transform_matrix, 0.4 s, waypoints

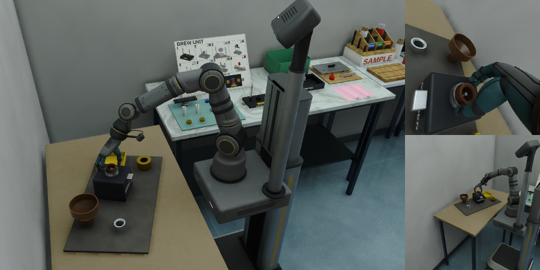R 508 -64 140, 0 -1 -100, 93 37 0, 53, tips 13 6 105, 20 72 105, 5 72 105. Base. Camera 590 1037 1063, -30 -75 -59, -94 35 3
matrix: -0.365 0.931 0.003 0.508 0.931 0.365 -0.005 -0.064 -0.006 0.001 -1.000 0.140; gripper: 0.053; thumb: 0.013 0.006 0.105; index: 0.020 0.072 0.105; middle: 0.005 0.072 0.105
base: 0.000 0.000 0.000

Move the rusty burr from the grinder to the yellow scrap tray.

matrix: -0.365 0.931 0.004 0.508 0.931 0.365 -0.006 -0.064 -0.007 0.001 -1.000 0.138; gripper: 0.043; thumb: 0.013 0.012 0.105; index: 0.020 0.065 0.105; middle: 0.005 0.065 0.105
